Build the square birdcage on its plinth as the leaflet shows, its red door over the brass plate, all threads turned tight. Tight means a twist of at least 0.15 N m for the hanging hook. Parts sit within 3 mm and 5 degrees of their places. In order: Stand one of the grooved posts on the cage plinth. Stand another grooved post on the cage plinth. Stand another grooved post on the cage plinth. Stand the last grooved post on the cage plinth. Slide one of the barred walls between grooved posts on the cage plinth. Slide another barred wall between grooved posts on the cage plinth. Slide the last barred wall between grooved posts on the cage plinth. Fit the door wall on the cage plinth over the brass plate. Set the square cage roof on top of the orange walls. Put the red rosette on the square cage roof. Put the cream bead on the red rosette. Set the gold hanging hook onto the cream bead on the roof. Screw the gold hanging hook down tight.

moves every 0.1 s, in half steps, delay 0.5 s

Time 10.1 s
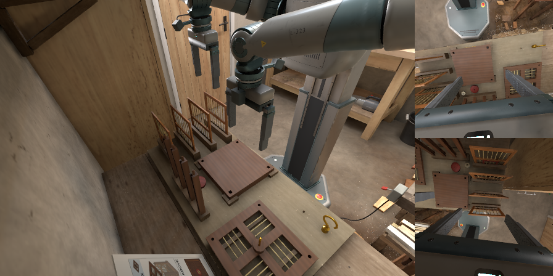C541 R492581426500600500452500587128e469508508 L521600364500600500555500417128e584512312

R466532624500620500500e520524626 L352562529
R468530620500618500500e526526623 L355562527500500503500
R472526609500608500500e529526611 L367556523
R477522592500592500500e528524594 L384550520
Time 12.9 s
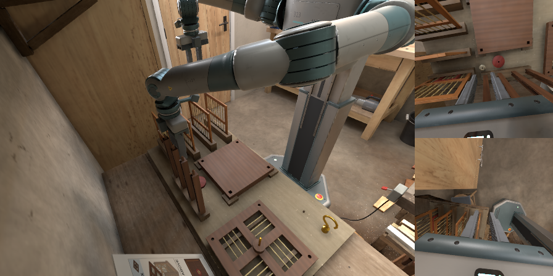C541 R478593469500600500583501555032e478516554 L463623370500600500555500416040e541535344

hold
L502498499498500501460
hold
hold
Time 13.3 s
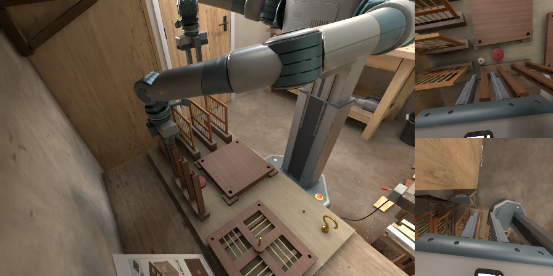C541 R478593469500600500583501555032e478516554 L457624367500600500555500416040e539537347

hold
hold
hold
L503480500e496490505
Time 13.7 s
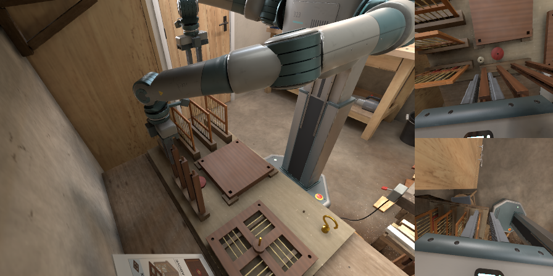C541 R478593469500600500583501555032e478516554 L457624366500600499555500416018e539537347

L504464499501502502500e503476500
L506452501501508502500
L510454503500522503500
L516460505498550501500
L523468508497580502500
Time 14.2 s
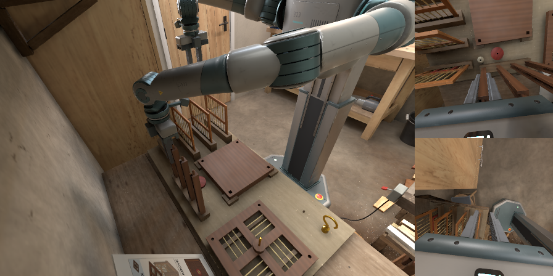C541 R478593469500600500583501555032e478516554 L457624367500600499555499416018e538537348

R503498498 L527476509495604504500e518486477
L530482510495618504500e518490474
L532486513495622504500e521496472
L534492515496624505500e523502468
